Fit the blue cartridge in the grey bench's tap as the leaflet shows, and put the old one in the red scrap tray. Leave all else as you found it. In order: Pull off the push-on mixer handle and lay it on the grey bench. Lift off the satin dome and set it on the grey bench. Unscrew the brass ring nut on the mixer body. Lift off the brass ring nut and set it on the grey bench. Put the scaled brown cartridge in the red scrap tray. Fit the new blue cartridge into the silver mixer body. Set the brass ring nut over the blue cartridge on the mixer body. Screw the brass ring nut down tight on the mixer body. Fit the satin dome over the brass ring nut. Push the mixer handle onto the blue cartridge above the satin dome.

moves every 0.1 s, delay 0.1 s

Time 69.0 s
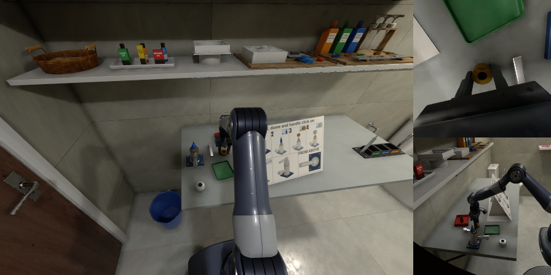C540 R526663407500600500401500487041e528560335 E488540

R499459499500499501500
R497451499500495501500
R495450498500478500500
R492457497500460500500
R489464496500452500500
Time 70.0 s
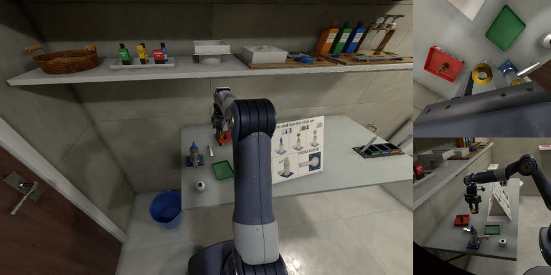C540 R515626404500600500483500401041e524548322 E488540

R478490492500450500500
R477493491500450501500
R476496491500451501500
R475498491500450501500
R474499491500450501500
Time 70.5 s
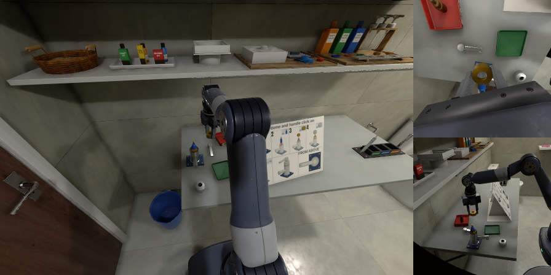C540 R502623400500600500570500429041e519546319 E488540

R472499490500451501500
R470499489500452501500
R470499489500456500500
R473499491500468500500
R479499492500480501500
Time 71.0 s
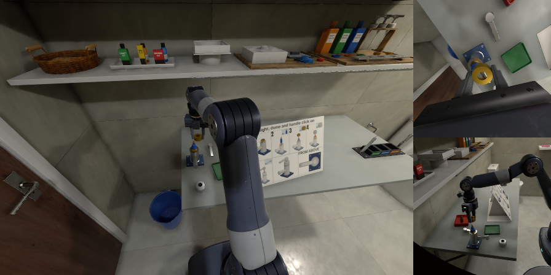C540 R486623395501600500600499503041e512546317 E488540

R489499495500491501500
hold
R501499499500500500500
hold
R501501499
R501508500
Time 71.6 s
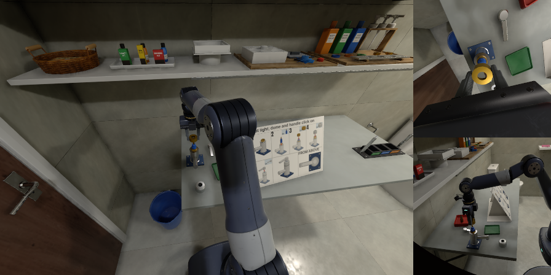C540 R483624394500600500599500511041e511546317 E488540

R501516500
R501520499
R501521499
R500517499
R500512499
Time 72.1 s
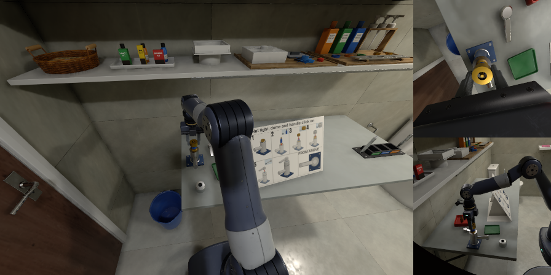C540 R482634394500600500599500511041e510548319 E488540

R501508499
R501507499
R501507499
R501506499
R501503499
